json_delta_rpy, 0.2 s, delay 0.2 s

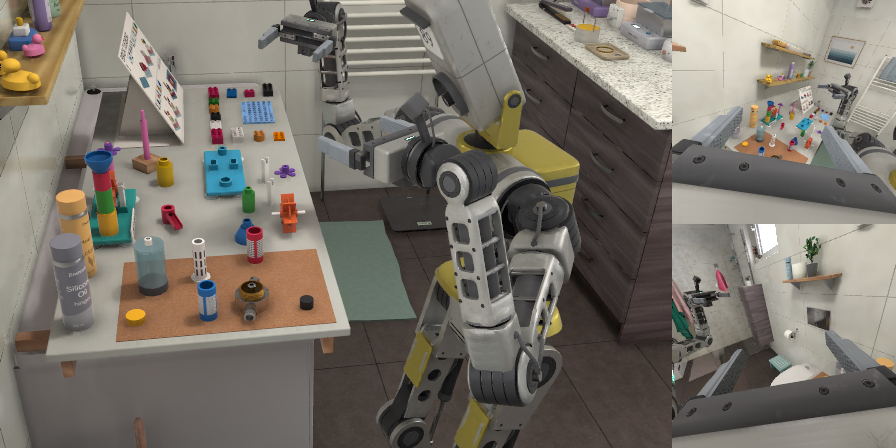R 282 -372 500, 70 71 -7, 72 -69 8, 110. L 365 145 544, 31 -95 -7, -95 -31 0, 110. Base. Camera 809 1097 1015, -34 -79 -51, -92 39 2

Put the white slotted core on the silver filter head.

{"right": {"position": {"x": 27.6, "y": -6.2, "z": -30.1}, "rotation": {"roll": -1.7, "pitch": 3.8, "yaw": -2.8}, "grip": 0.89}}
